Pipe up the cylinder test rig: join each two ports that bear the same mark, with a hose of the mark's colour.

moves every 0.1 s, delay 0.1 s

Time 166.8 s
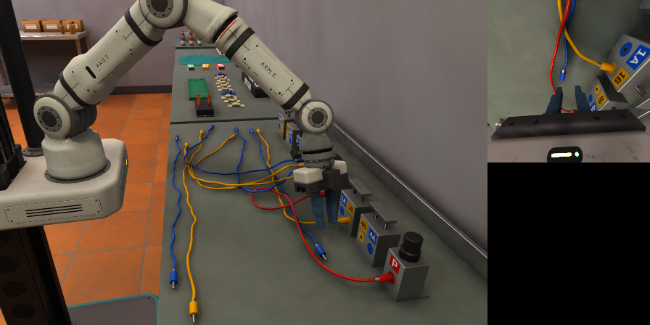C526 R548615411516594470589500546024e465507447

R497506496499515500500
R497506496500513500500
R497506496500510500500
R497507496500507500500
R497508496
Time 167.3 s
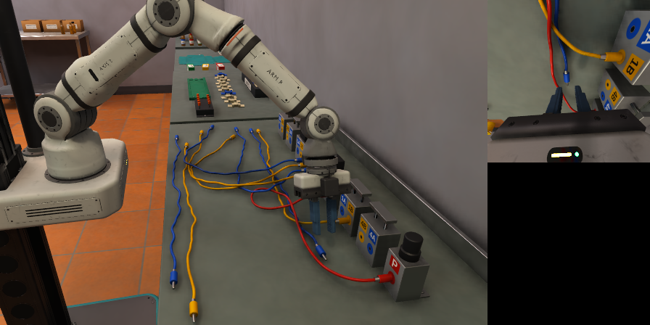C526 R547619408508594467597500524024e468510447

R498506497
R499503498
hold
hold
hold
R500507500
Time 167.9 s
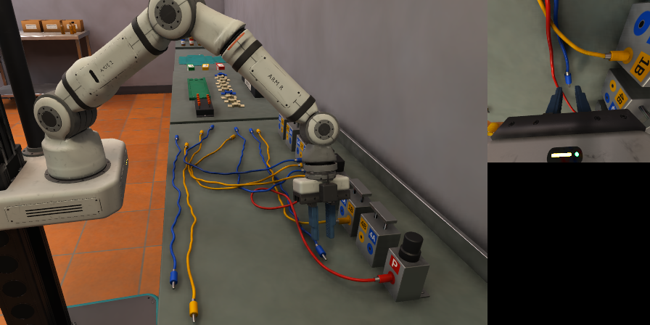C526 R546621407508594467598500522024e468512446

R499515500
R499521500500499500500
R500520500
R500516500
R500511500
